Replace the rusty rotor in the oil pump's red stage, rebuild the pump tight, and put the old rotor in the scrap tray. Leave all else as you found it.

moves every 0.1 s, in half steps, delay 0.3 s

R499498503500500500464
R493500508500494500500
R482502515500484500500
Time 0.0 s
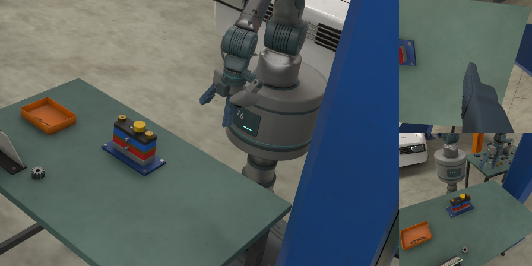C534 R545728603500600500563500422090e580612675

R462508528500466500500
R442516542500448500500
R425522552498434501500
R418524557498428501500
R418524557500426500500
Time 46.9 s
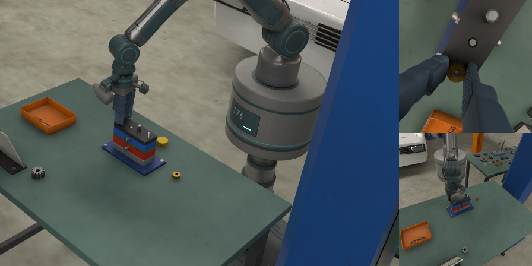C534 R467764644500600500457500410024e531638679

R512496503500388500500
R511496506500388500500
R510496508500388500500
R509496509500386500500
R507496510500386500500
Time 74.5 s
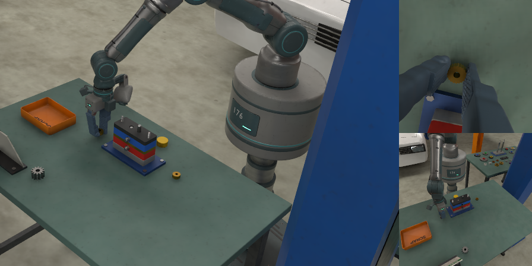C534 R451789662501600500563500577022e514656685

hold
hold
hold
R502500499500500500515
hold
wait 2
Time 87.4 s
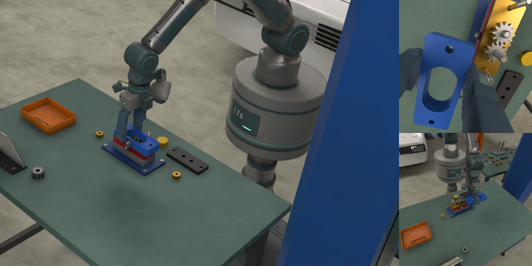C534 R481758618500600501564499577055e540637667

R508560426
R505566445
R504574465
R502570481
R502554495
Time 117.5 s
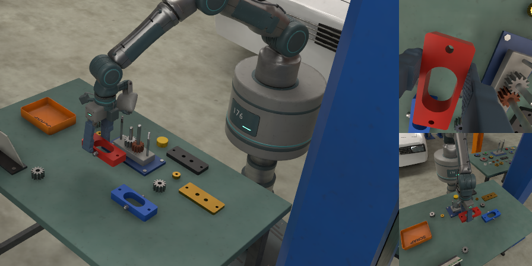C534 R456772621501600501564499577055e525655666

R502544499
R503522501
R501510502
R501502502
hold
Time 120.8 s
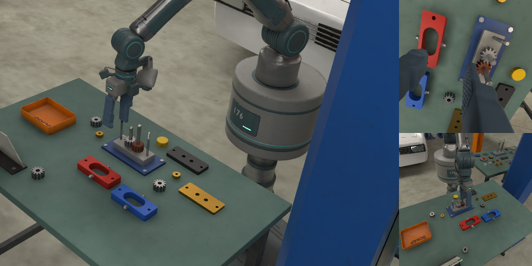C534 R474751632499600499564502577051e541630677

R522572514
R512576508
R506576504
R503572501
R502560499
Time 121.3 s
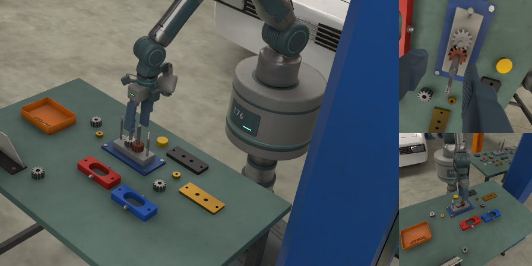C534 R486763639499600499564501577051e541630677

R499544498500500500500
R498522496
R498506496
R499500498
hold
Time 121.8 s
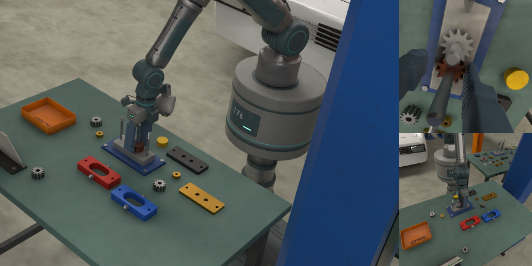C534 R486781639500600500564500577051e534640671

hold
R503496501
R503496501500500500460
R503496501500500500460
R501498502500500500460
R501498502500500500460
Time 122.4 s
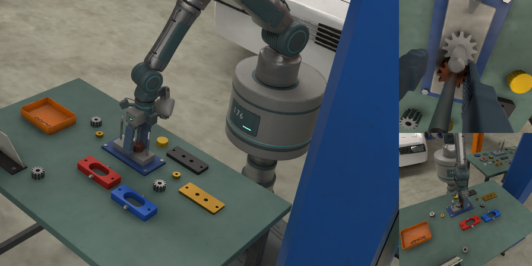C534 R485782638500600500564500577051e533641671

R503498501500500500490
R503498501500500500490
R503494501500500500490
R503482501
R503464501
R501442502
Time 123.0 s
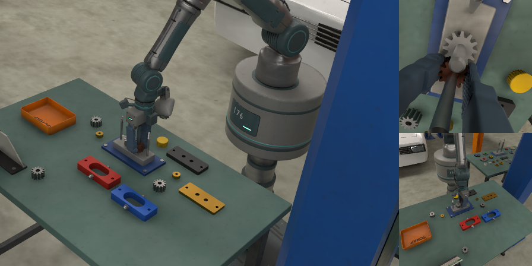C534 R485782638500600500564500577031e533641671

R501430502
R501416502
R503418501
R503422501
R501428502
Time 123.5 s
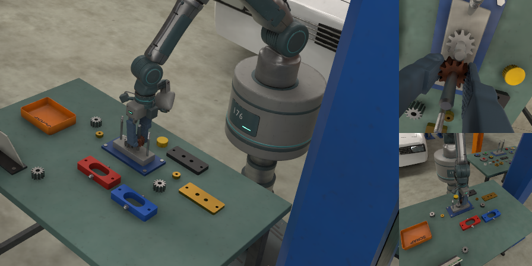C534 R485774638501600500563499577031e536636673

R501428502
R503432501
R503444501
R500478500
R499496498500500500500
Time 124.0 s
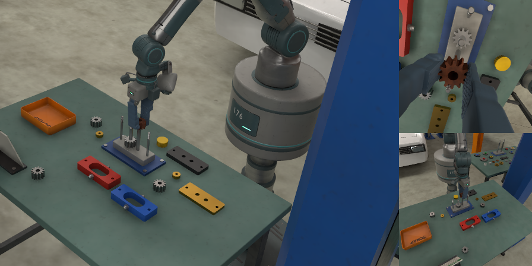C534 R485757638501600500563499577031e543627678

hold
hold
hold
B501499500
B504492500
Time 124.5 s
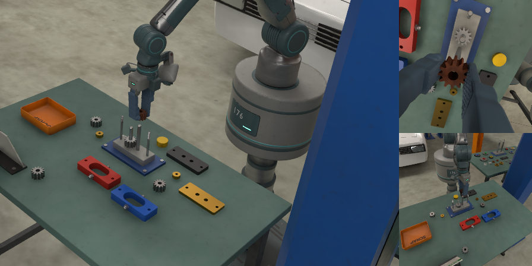C534 R485751638500600500564500577031e546625680

B509482500
B515472500
B520463499
B523454499
B526448500
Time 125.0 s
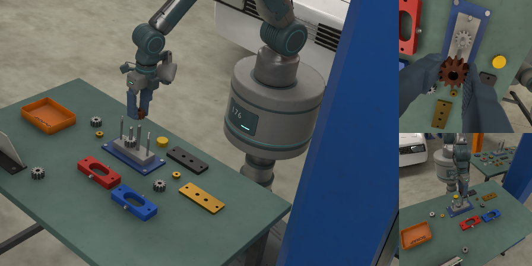C534 R481751640500600500563500577031e539625683

B529443500
B531441499
B531440499
R501498502 B531441499
B529444500
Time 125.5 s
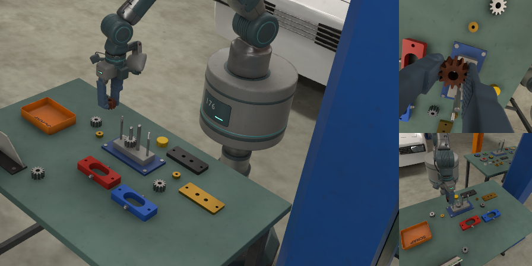C534 R457751651500600500564500577031e517625692

B526450500
B522457499
B518466499
B513475500
B508485500
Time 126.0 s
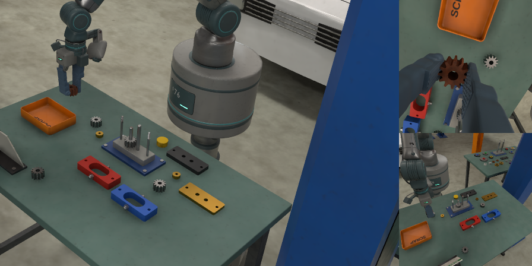C534 R423751666500600500564500577031e481625708

hold
hold
hold
hold
hold
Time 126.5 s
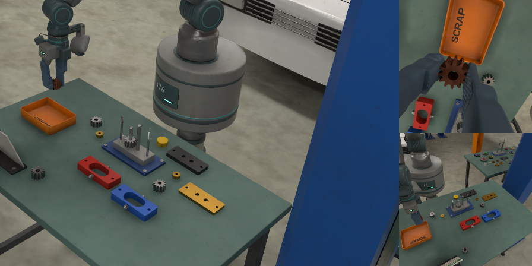C534 R413751670500600500564500577031e474625711

R500510504
R502528508
R500556513
R498576519
R497588521
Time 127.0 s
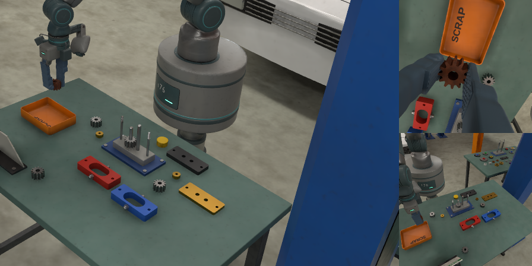C534 R413752670500600500564500577031e473625711

R497584521
R499562516
R501538511
R501516506
hold
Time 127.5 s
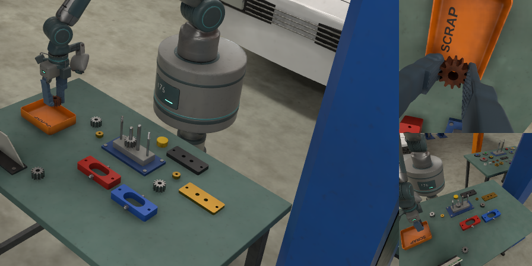C534 R412774675500600500564500577031e463636707

hold
hold
R501506502500498500500
R497518503
R497534503
R499544503
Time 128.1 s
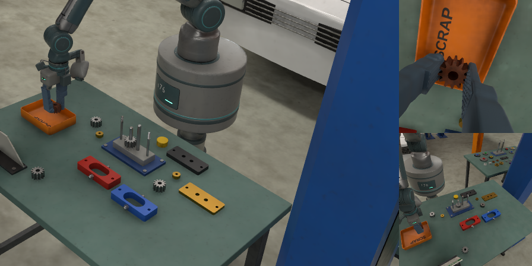C534 R412777676500600500564500577031e462637707

R503542501
R503530501
R503518501
R503510501
hold
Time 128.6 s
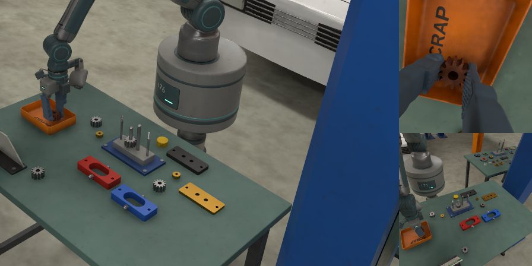C534 R411787676500600500563500577031e457643704

hold
R503498501
hold
hold
hold
R503496501
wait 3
R500498500500500500513
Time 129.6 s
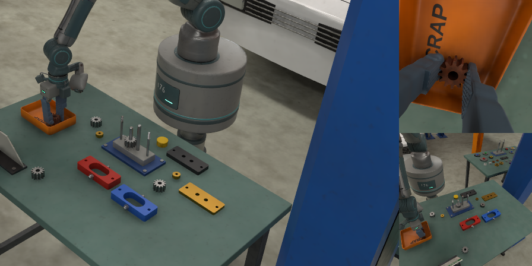C534 R411790676500600500563500577031e456645704

hold
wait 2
R503496501
R507488506
R508474507
R505446506
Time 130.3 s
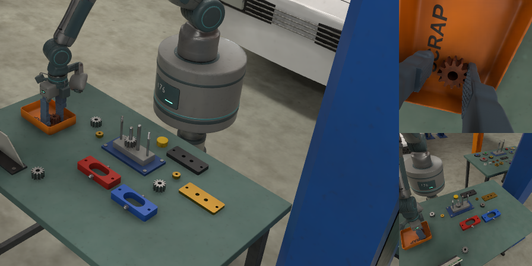C534 R411790676500600500563500577044e456645704

R502418499500500500508
R503402488
R505398472500504500500
R505406449500508500500
R504416432502510499500
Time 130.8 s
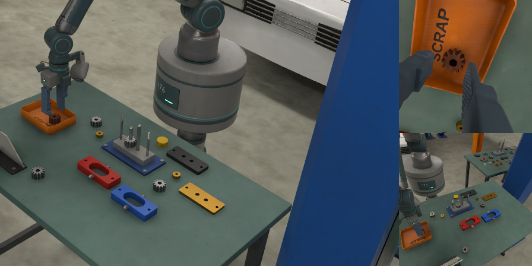C534 R412774676500600500563500577052e463635708

R505426419502510499500
R506436412500512500500
R508444406498512501500
R506450403498514501500
R507456400499514498500
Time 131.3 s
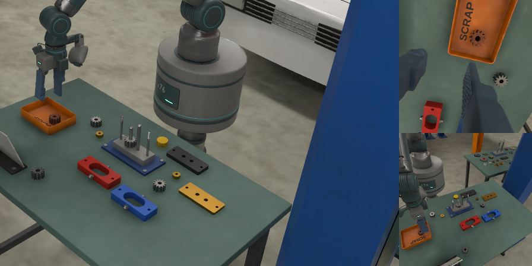C534 R412754661500600501569500572052e471630706

R507462400499514498500
R505470396498514501500
R507482396498514501500
R508506397498514501500
R506530403498514501500
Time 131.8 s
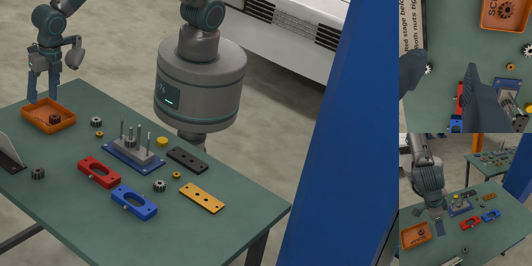C534 R414743634500600501578499563052e474634695

R504558417498512501500
R503578435497508499500
R502594457497506499500
R502600471498504501500
R501602484
